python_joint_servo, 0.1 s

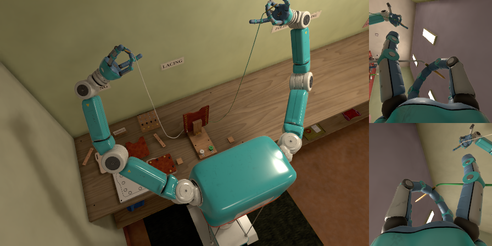R joints 98 63 -20 60 -20 60 28, 410 -266 850, 0 89 46, -86 23 -44, 0, tips 0 -6 111, 76 0 121, 0 6 111, -76 0 121. L joints 110 70 -51 54 9 63 13, 419 273 851, -1 -89 45, 87 21 45, 0, tips 0 5 112, 76 0 122, 0 -7 112, -75 0 122. Torso joints 521. Base. Camera -244 330 1379, 51 -17 -84, -40 -92 -5
right.servo_j([1.715, 1.095, -0.350, 1.040, -0.357, 1.039, 0.497])
right.gripper.move(0.000)
right.move_thumb(0.000, -0.006, 0.111)
right.move_index(0.076, 0.000, 0.121)
right.move_middle(0.000, 0.006, 0.111)
right.move_ring(-0.076, 0.000, 0.121)
left.servo_j([1.913, 1.228, -0.893, 0.943, 0.153, 1.097, 0.235])
left.gripper.move(0.000)
left.move_thumb(0.000, 0.005, 0.112)
left.move_index(0.076, 0.000, 0.122)
left.move_middle(0.000, -0.007, 0.112)
left.move_ring(-0.075, 0.000, 0.122)
torso.move(0.521)
base.move(0.000, 0.000, 0.000)

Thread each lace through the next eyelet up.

right.servo_j([1.680, 1.056, -0.396, 1.081, -0.395, 1.074, 0.455])
right.move_thumb(0.000, -0.001, 0.107)
right.move_index(0.077, 0.000, 0.121)
right.move_middle(0.000, -0.002, 0.106)
right.move_ring(-0.075, 0.000, 0.121)
left.servo_j([1.878, 1.196, -0.923, 1.003, 0.096, 1.106, 0.194])
left.move_thumb(0.000, -0.001, 0.107)
left.move_index(0.075, 0.000, 0.122)
left.move_middle(0.000, 0.003, 0.104)
left.move_ring(-0.076, 0.000, 0.121)
